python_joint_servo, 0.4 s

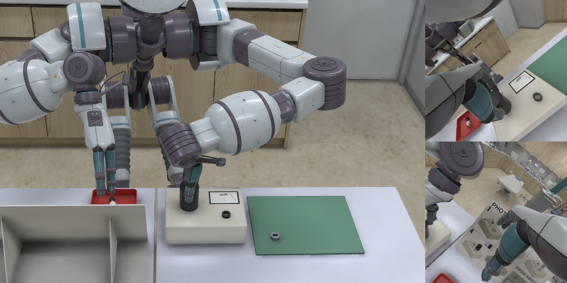R joints 109 58 -50 136 65 -102 65, 610 -198 986, 0 0 -100, 100 0 0, 119, tips 21 -14 152, 30 130 154, 6 130 155. L joints 134 26 -98 102 127 -104 -122, 583 29 871, -1 -3 -100, 94 -33 0, 44, tips 21 -25 153, 30 -90 154, 5 -90 154. Torso joints 277. Camera 1825 -280 1935, -78 23 -58, 25 97 5
right.servo_j([1.894, 1.005, -0.865, 2.370, 1.134, -1.783, 1.143])
right.gripper.move(0.119)
right.move_thumb(0.021, -0.014, 0.152)
right.move_index(0.030, 0.130, 0.154)
right.move_middle(0.006, 0.130, 0.155)
left.servo_j([2.331, 0.462, -1.707, 1.789, 2.215, -1.808, -2.135])
left.gripper.move(0.044)
left.move_thumb(0.021, -0.025, 0.153)
left.move_index(0.030, -0.090, 0.154)
left.move_middle(0.005, -0.090, 0.154)
torso.move(0.277)

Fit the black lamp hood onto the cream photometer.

right.servo_j([1.897, 1.000, -0.867, 2.367, 1.133, -1.785, 1.143])
left.servo_j([2.496, 0.343, -1.884, 1.869, 2.057, -1.878, -2.691])
left.gripper.move(0.029)
left.move_thumb(0.024, -0.043, 0.150)
left.move_index(0.030, -0.079, 0.152)
left.move_middle(0.006, -0.082, 0.152)
torso.move(0.276)
